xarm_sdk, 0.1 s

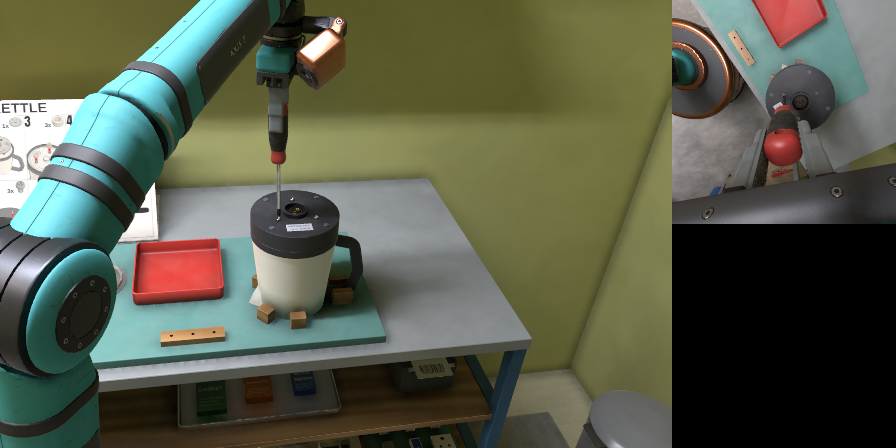R 380 -472 400, 0 -1 -100, 75 -66 0, 31. Base. Camera -412 10 811, 67 -51 -54, -57 -82 7
arm.set_servo_cartesian([379.9, -472.3, 400.1, 179.9, 0.3, 48.9])
arm.set_gripper_position(239)
base.move(0.0, 0.0, 0.0)

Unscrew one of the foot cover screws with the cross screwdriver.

arm.set_servo_cartesian([380.2, -473.0, 400.3, 180.0, 0.4, 14.9])
arm.set_gripper_position(168)
base.move(0.0, -0.1, 0.0)
